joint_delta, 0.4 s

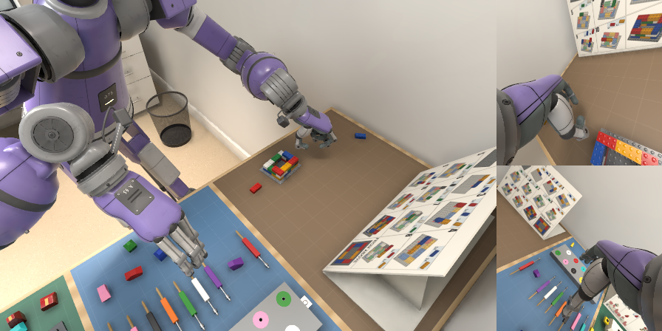R joints 69 62 -34 143 -129 97 -119, 419 -206 226, 0 0 -100, 100 0 0, 96, tips 15 -12 123, 21 106 124, 4 106 125, -13 107 122. L joints 45 41 -30 117 11 -94 69, 487 262 52, 0 -1 -100, -83 -55 1, 16, tips 17 -25 107, 17 -69 108, 6 -44 74, -10 -41 66. Torso joints 404. Base. Camera 658 -331 655, -37 55 -75, 85 52 -4

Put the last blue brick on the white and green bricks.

L602411552284414374656501t500500500i500500500m499500501r500500500 B500500500
